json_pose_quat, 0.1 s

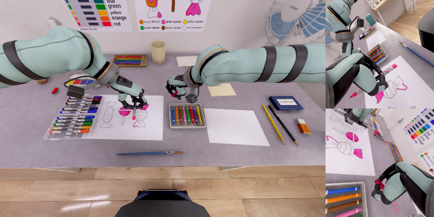R 569 -46 56, 1 0 -100, 69 72 0, 2, tips 15 28 90, 15 48 92, 6 38 52. L 486 89 90, -16 2 -99, -8 100 3, 1, tips 15 -29 90, 16 -46 92, 6 -38 54. Base. Head 0 33. Camera 287 0 391, 55 0 -83, 0 -100 0
{"right": {"position": [0.569, -0.046, 0.056], "rotation": [0.003, 0.374, 0.928, 0.000], "gripper": 0.002, "thumb": [0.015, 0.028, 0.090], "index": [0.015, 0.048, 0.092], "middle": [0.006, 0.038, 0.052]}, "left": {"position": [0.486, 0.089, 0.090], "rotation": [0.081, 0.040, -0.996, -0.012], "gripper": 0.001, "thumb": [0.015, -0.029, 0.090], "index": [0.016, -0.046, 0.092], "middle": [0.006, -0.038, 0.054]}, "base": [0.000, 0.000, 0.000], "head": [-0.001, 0.576]}

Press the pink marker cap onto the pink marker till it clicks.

{"right": {"position": [0.545, -0.028, 0.063], "rotation": [-0.001, 0.262, 0.965, -0.002], "gripper": 0.000, "thumb": [0.016, 0.033, 0.088], "index": [0.016, 0.042, 0.089]}, "left": {"position": [0.446, 0.053, 0.080], "rotation": [0.107, -0.035, -0.994, -0.014], "gripper": 0.000, "thumb": [0.016, -0.036, 0.087], "index": [0.017, -0.039, 0.088], "middle": [0.006, -0.038, 0.053]}}
